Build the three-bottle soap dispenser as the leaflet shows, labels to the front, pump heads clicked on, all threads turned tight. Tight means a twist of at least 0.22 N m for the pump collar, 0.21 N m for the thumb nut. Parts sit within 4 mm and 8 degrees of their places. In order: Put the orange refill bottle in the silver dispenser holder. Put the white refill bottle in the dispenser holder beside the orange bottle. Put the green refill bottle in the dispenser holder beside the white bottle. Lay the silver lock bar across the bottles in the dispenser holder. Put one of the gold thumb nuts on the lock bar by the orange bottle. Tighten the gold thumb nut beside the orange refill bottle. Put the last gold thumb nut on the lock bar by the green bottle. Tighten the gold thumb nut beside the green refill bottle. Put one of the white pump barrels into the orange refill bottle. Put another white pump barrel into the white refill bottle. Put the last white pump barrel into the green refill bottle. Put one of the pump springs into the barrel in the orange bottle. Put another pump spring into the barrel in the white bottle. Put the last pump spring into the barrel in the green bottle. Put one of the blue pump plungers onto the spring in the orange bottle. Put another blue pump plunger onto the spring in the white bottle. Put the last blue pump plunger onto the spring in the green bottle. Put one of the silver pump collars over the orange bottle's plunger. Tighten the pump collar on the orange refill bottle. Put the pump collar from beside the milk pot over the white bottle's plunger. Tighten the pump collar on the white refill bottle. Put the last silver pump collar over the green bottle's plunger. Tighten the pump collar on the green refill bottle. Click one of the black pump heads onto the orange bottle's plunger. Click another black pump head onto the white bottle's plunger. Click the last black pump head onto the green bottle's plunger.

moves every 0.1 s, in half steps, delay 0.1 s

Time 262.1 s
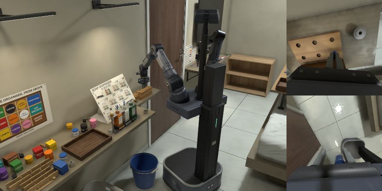C524 R644698862499600500559500419055e665604794 L496736806500600500577500563006e525623758

L498496498
L498480498
L500460498
L500436498
L501418496
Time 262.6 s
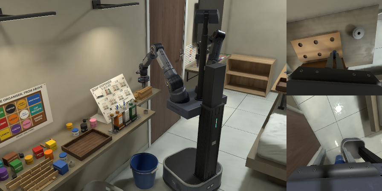C524 R644698862499600500559500419055e665604794 L496732806500600500577500563006e526621756

L497410485500498500500
L495412468500496500500
L486432432498490500500
L479452399498486498500e506454428
